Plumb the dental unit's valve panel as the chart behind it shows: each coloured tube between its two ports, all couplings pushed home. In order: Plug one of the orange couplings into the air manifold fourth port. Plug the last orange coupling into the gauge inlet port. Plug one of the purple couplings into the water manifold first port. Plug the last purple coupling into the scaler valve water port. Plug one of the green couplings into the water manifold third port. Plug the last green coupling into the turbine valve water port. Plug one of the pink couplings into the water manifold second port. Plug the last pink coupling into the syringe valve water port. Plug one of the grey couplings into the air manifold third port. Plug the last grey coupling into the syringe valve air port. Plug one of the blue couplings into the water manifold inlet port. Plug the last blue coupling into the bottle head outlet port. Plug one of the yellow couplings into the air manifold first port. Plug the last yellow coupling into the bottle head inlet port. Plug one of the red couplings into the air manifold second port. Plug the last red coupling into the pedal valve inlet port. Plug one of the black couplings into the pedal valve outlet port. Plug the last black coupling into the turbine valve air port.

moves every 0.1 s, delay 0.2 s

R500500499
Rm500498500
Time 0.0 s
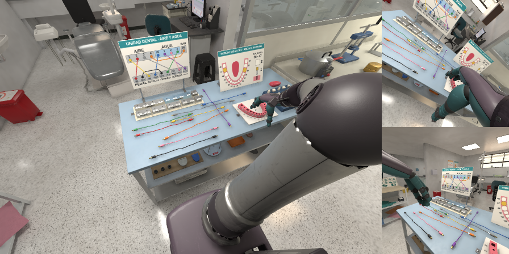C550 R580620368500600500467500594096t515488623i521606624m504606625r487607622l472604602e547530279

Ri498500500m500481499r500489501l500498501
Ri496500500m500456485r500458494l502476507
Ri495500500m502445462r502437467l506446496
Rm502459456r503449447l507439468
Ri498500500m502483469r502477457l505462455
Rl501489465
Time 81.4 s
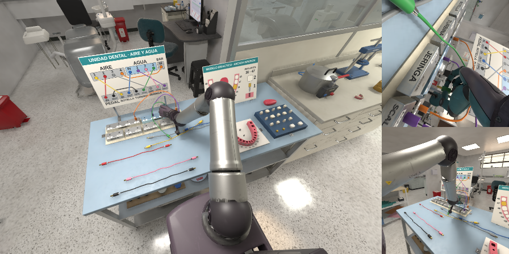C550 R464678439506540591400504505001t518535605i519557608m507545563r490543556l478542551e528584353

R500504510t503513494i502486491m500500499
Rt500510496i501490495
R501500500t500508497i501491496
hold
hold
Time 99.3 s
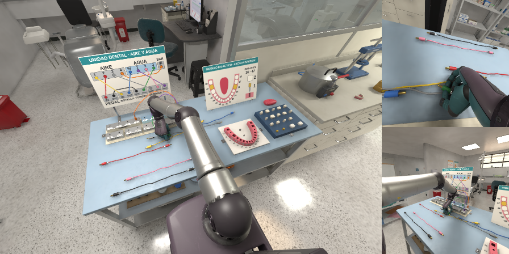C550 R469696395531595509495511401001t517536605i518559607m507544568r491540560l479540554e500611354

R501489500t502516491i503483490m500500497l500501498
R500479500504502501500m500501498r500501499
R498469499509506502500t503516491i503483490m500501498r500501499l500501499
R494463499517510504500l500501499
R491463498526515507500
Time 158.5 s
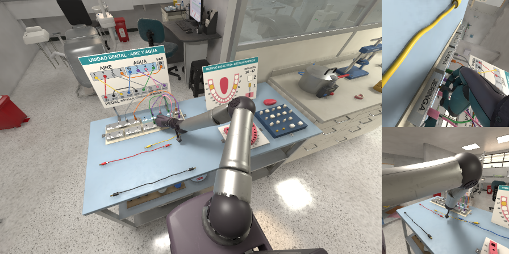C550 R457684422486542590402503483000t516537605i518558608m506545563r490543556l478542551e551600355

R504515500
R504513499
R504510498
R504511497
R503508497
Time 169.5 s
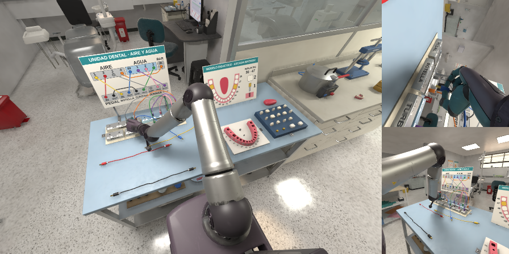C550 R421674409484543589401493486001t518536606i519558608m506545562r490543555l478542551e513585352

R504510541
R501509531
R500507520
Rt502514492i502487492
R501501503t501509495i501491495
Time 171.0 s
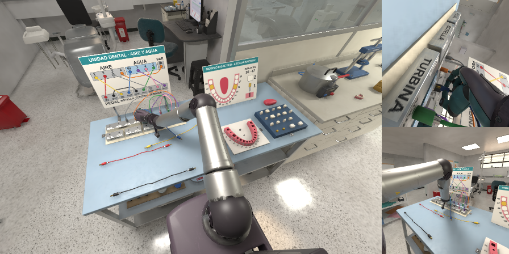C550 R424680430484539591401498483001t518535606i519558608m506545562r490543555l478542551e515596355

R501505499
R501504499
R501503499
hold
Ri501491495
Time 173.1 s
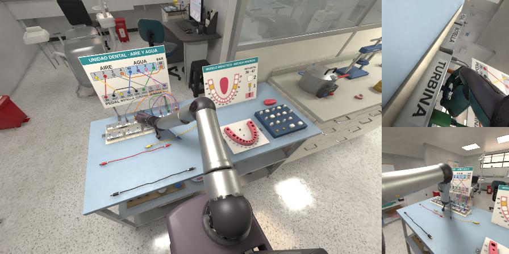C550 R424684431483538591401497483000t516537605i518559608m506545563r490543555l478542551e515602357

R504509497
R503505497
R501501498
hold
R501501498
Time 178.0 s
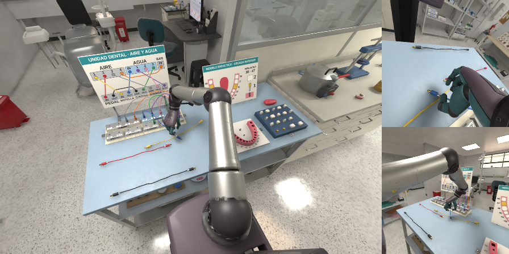C550 R482680391513599494456500410012t517528606i517567608m506543574r490540566l478539559e527590355

hold
hold
R501500499t500501500i500498500
R502507498t500502499i500498499
R504515497499501499500t501505498i501495498m500500499r500500498l501500499
R506523496t500501499i500498499m500501500r500499500l501500500
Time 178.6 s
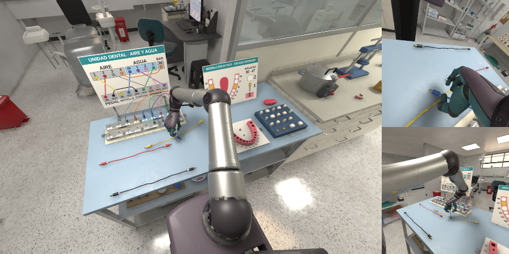C550 R482682390514599494456500410011t517528606i517566608m506543574r490540566l478539559e527591355

R506526496499502499500t501504499i501495499m500501498r500500498l501500499
R504525497t500500501i500500501m500500501r500500501l500500501
R503522498t500502500i500497500m500500501r500501500l500501500
R501517499t500499501i500502501m500500502r500500501l500500501
R500512499t500499501i500501501
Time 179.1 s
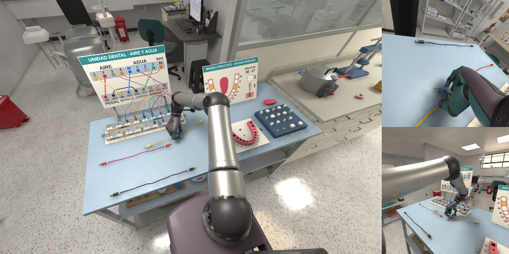C550 R484692389515599492454500411005t518532606i518562607m506543573r490540565l479539559e527597357

R499507499
R500503500
hold
Rt500505500i500495500
hold
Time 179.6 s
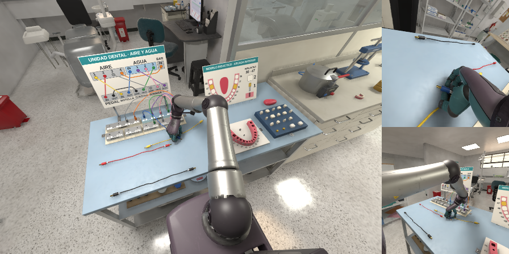C550 R483695389515599492454500411007t518531606i518563608m506544574r490540566l479539560e526599357

Ri501495500
Rt500499499i500498498
Rt500504497i501494496m500500498r500500498l500500498
Rt501508495i502491494m500500497r500500497
Rt501510495i502491495m500500497l501500497
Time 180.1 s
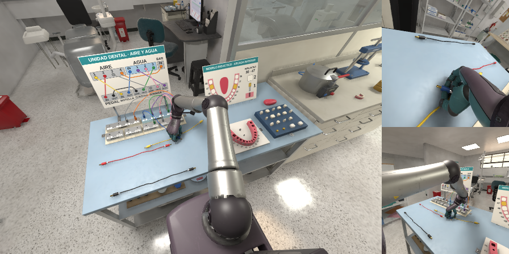C550 R484695390515599492455500411003t517534606i518559608m506544574r490540565l479539559e526599357

Rt501510495i502490495m500500497r500500497l501501497
Rt501509496m500500497r500500497
Rm500500497r500500497l500500498
Rm500500497r500500497l500500498
hold
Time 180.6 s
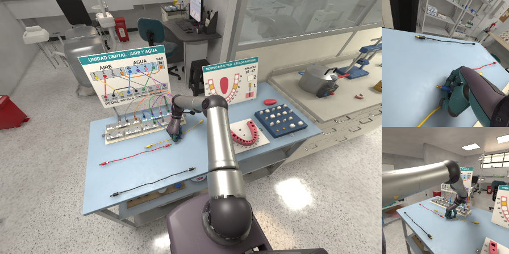C550 R484695390515599492455500411001t518535605i519558607m506544569r490540561l479540555e526599357

Rm500500497r500501497l500501498
R500495499t502514493i502486492m500500497l500501498
R499488499t503516491i503484490m500500497
R494477498502501500500t503517490i503483490m500501498r499501499l500501499
R486467497506503499500l500501499
R475462496513507499500t502517491m500501499r500501499
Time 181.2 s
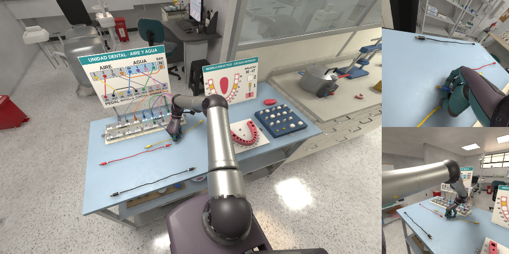C550 R483693389515599492455500411000t518536605i519558607m507544564r490541557l478541552e527597357

R464461495523511498500
R455465494532514500500
R447470493538515503500
R441475494540514508500
R438480495540513514500
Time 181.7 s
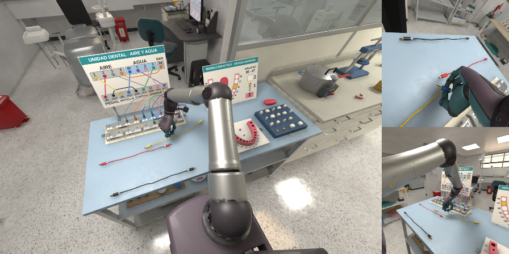C550 R471679389517597517444524421001t518536605i518558607m507545563r490542556l478542551e524573348

R438485497538512520500
R440489498535511526500
R443492500531510531500
R446494503528510534500
R451497507525510536500
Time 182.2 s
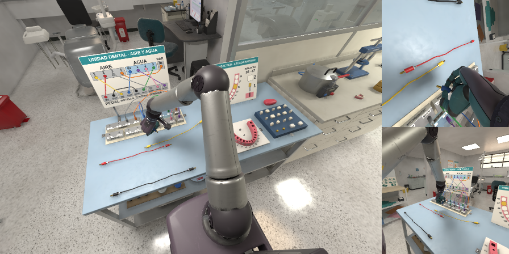C550 R445672390505578563423543453001t518536605i518558607m507545563r490542556l478542551e513558335

R455500511522511537500
R461504517519512535500e475539522
R467509523516511532500e480550529
R474514528512509524500e484552528
R481519530508506515500e488548524
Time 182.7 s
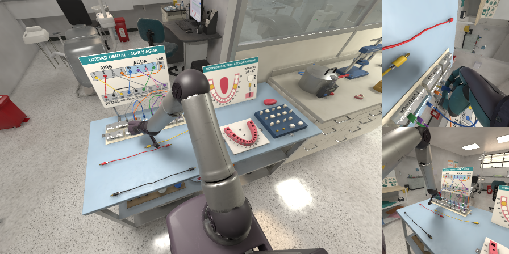C550 R425670395485551585403511477001t518536605i518558608m507545563r490542556l478542551e501567339

R487520528e492539518
R493518523502501503500e495530513
R497514516
hold
hold
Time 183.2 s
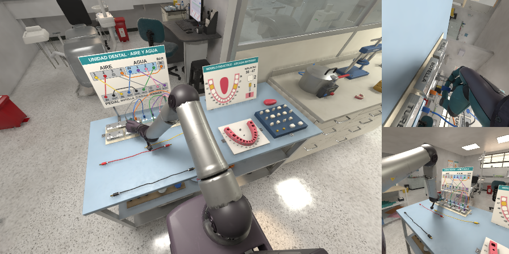C550 R418676406484540590401495484001t518536605i518558608m507545563r490542556l478542551e498580345

hold
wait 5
R502499500
hold
hold
hold
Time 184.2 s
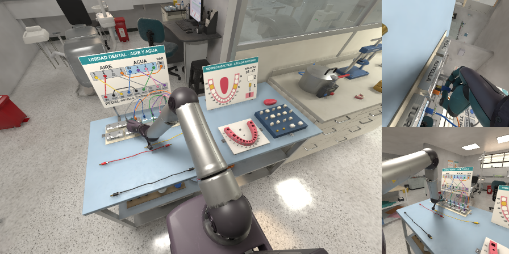C550 R417679408483540590401495484001t518536605i518558608m507545563r490542556l478542551e498583346

hold
R501500499502500501500
R501503499504500502500
R501506498504500502500
R501508499
R501508499
R501506499
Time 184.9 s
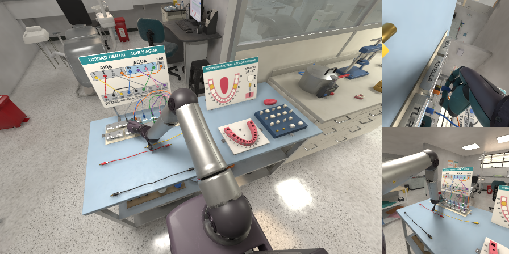C550 R417680408483537591402494484001t518536605i518558608m507545563r490542556l478542551e497585347

R501503499
hold
hold
hold
R502504499t505524484i506477483r499501500
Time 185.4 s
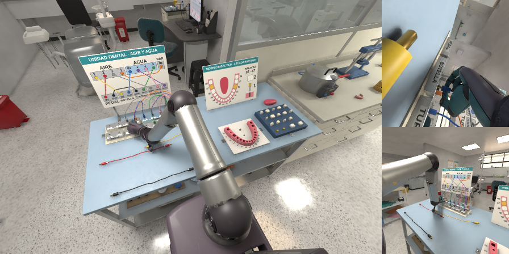C550 R417682408483536592402494484001t517536605i518558608m507545563r490542556l478542551e497587347

R504508500t505526482i506476481
R505511500i506475481
R505513500
R505513501
R505515501
R505514500
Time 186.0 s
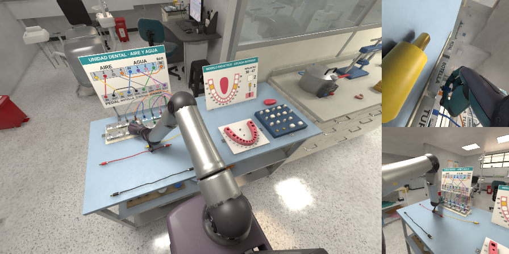C550 R417684409482536592402493483000t517537605i518558607m507545563r490543556l478542551e496589348

R506513498
hold
R505508497
R504504497
R502500498
hold
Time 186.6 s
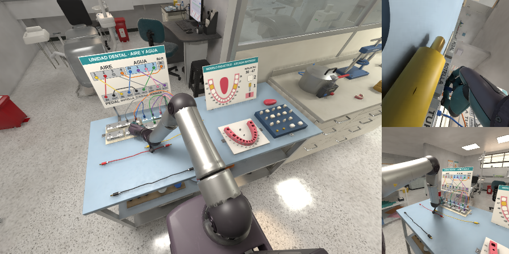C550 R418686409482536592402493484000t515538604i518559608m507545563r490543556l478542551e496590349

R502500498
hold
hold
R501499499
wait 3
R501499499
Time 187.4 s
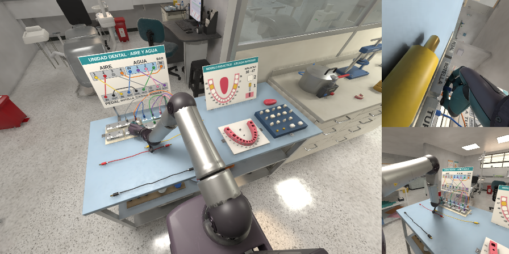C550 R418685408483537591402494484000t516537605i519558608m507545563r490543556l478542551e496589348

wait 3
Rt503519488i504480487
Rt501506497i501493497
Rt500499500i500501500
Rt500497500i499503500
Rt501495500i500505499m500500501
Rt501493502i499506499m500499505r500498504l500499501
Rt501494501m500498507r500499504l501498505
Rt501498501i500502500m500498508r500500505l500499504
R502498499m500500506r500499505l500499503
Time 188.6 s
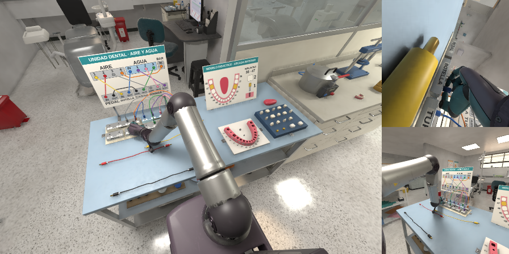C550 R418685408483537591402494484010t517530606i518565607m507544566r490541558l478541552e496589348

R503495493t500501500i500499500r500499505l501498503
R505490486m500501502r500498503l501499503
R507480477r500500502
R508469472498502501500l500500501
R510459470490506505500m500500501l500500501
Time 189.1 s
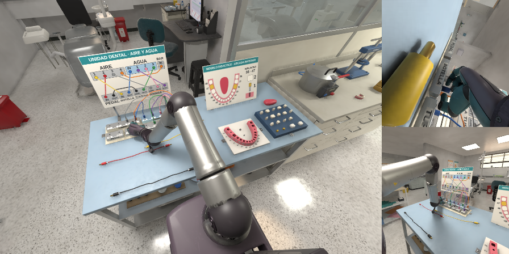C550 R418683406483537591402494484011t517529606i517565607m507544573r490540565l479539558e496586347

R511452472480512510500l500500501
R513452476472516514500e528449480
R514453479468519516500t500498500i500501500e531452479
R516456481466520517500
R520458482465521517500
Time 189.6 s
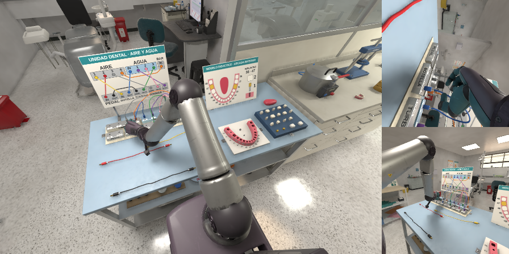C550 R422667395489554583402481499010t517529606i517565607m507544574r490540566l478539559e504566339

R526463481464521517500
R531470481465520517500
R537483481465520517500
R540497483465520517500
R537515485465520517500
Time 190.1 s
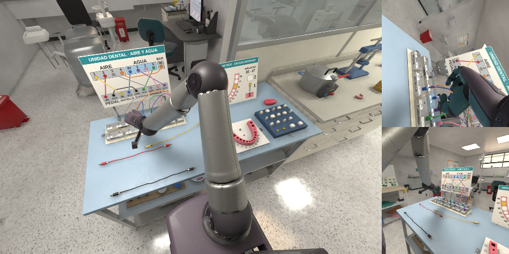C550 R432653386491586550414468540013t517527606i517566608m507544574r490540566l478539559e519550329

R531529488465520517500
R523539491465520517500
R516542494467519516500
R511541495470518515500
R507539496473516513500
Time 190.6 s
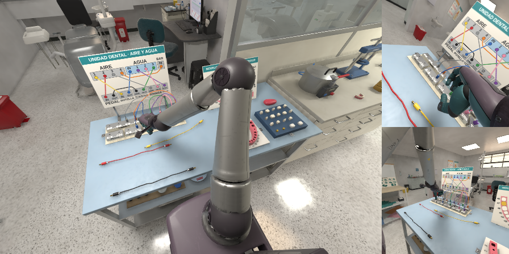C550 R444663379477597507438479576013t517527606i517566608m507544574r490540566l478539559e533556336

R504537497479512511500e522544529
R503536498484509508500e519544526
R501531498491505505500
R501525498
R500515499
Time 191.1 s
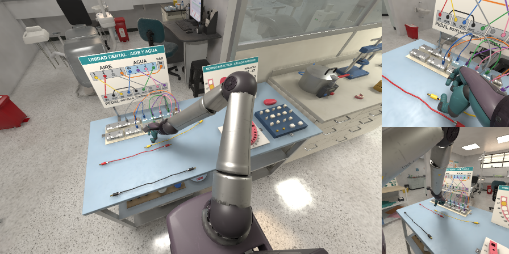C550 R445678377460590482456499590013t517527606i517566608m507544574r490540566l478539559e541573347

hold
hold
hold
R500500499t500501500i500499500
R497506497t500502500
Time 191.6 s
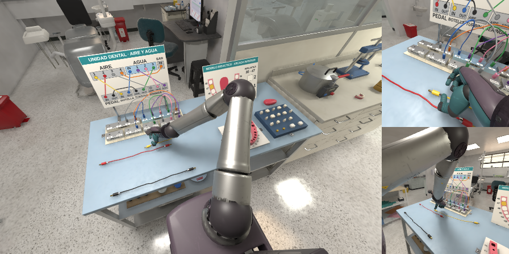C550 R445684376459589481457500590013t517527606i517566608m507544574r490540566l478539559e543577349

R493513495t501505498i501495498m500500498r500500498l501501499
R489520493t500502499i500498499m499500500r501500500l501500500
R487523493500499500500t501505498i501495498m500500498r500500499l501500499
R489523494t500499501i500500501m500500501r500500501l500500501
R492520495t500503499i500496499m500500499r500500499l500500499
R496516497t500499501i500500501m500500501r500500501l500500501
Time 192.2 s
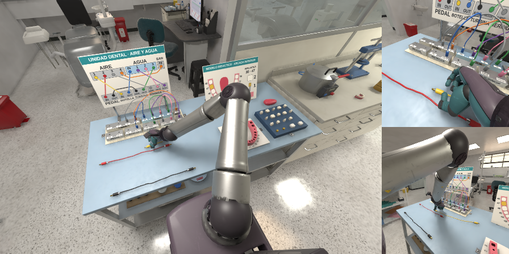C550 R442690375459589480457500590006t518532605i518562606m506544573r490540565l479539558e540585353

R498512498t500499501i500501501m500500501
hold
R500503499
hold
Rt499504501i500496501
